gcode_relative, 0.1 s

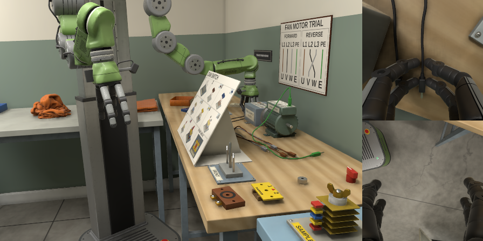R 554 -258 195, 8 6 -100, 98 -20 7, 126, tips 18 -74 147, 18 74 147, -18 74 147, -18 -74 147. L 248 632 15, 0 0 -100, -100 3 0, 5, tips 19 9 146, 18 -12 146, -18 -13 147, -18 13 147. Base. Camera 1321 -586 381, -79 57 -24, 59 81 -4

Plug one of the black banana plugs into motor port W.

T2 G91 G1 X0.0 Y0.0 Z0.0 A0.0 B0.0 C0.0 S0.2
T2 M100 (thumb) 0.0 -1.4 0.0
T2 M100 (index) 0.0 1.1 0.0
